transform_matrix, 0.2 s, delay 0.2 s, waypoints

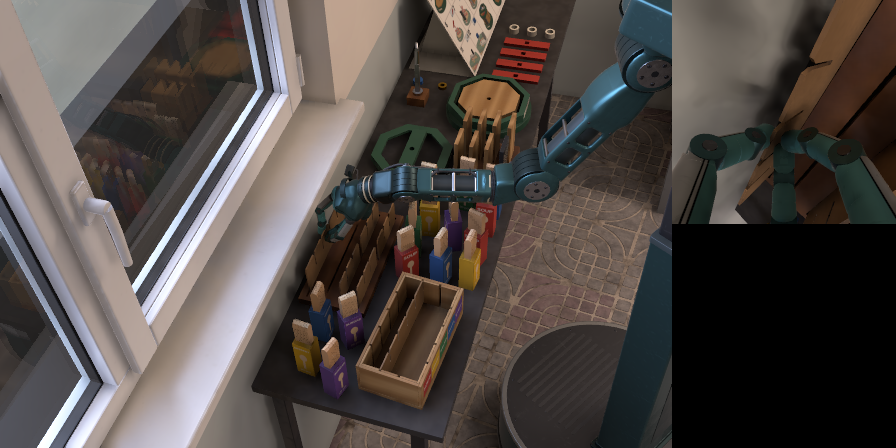R 513 446 79, 31 44 -84, -82 -33 -47, 3, tips 0 -16 153, 5 3 151, -6 4 153. Base. Camera -586 1179 1527, 56 -39 -73, -64 -76 -9
matrix: 0.481 -0.819 0.314 0.513 -0.839 -0.326 0.435 0.446 -0.254 -0.473 -0.844 0.079; gripper: 0.003; thumb: 0.000 -0.016 0.153; index: 0.005 0.003 0.151; middle: -0.006 0.004 0.153
base: 0.000 0.000 0.000

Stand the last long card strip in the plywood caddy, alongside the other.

matrix: 0.446 -0.824 0.349 0.484 -0.883 -0.341 0.323 0.417 -0.147 -0.453 -0.879 0.145; gripper: 0.000; thumb: 0.000 -0.003 0.147; index: -0.007 -0.004 0.144; middle: 0.008 -0.004 0.144
base: 0.000 0.000 -0.001
